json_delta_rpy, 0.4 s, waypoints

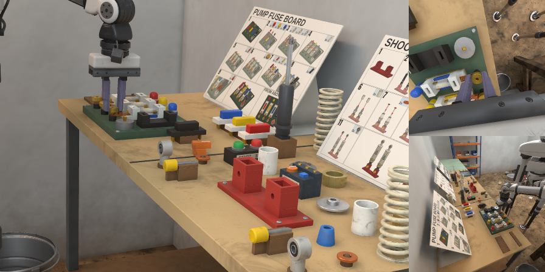R 528 -145 825, -1 1 -100, -80 60 1, 22. Base. Camera -727 -1085 1208, 84 46 -28, 50 -87 6

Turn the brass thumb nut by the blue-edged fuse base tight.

{"arm": {"position": {"x": 2.8, "y": -0.5, "z": 1.0}, "rotation": {"roll": -0.6, "pitch": -0.2, "yaw": -56.5}, "grip": 0.00}}
